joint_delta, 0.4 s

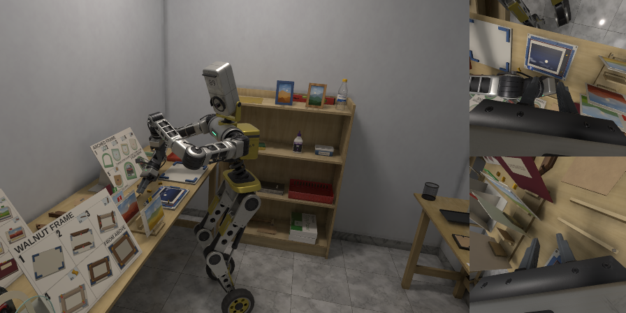R joints 67 21 -86 97 -141 52 76, 515 63 81, 53 48 -70, 29 -88 -38, 34. L joints 90 32 -68 98 106 -103 39, 406 81 267, -13 -22 -97, 50 82 -26, 36. Torso joints 397. Base. Camera 611 1634 846, -34 -88 -34, -94 34 6

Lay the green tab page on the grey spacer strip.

R476549489486444307398500 L489502510505494500501500 T503 B500500500
